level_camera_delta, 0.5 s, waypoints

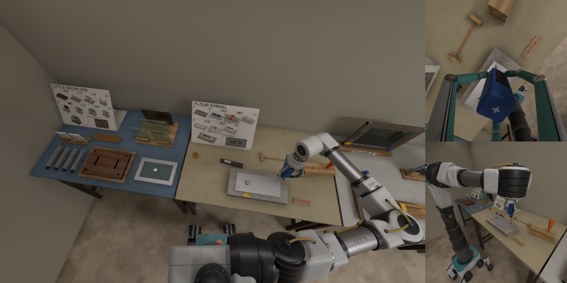R 387 971 362, -1 100 -1, -6 -1 -100, 43, tips 0 -25 199, 25 15 199, -24 15 199. Base. Camera 1158, 0 87 50, 100 1 0

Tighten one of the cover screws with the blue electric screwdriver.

R500500500500500500485t501511498i476491493m523490493 B500500500
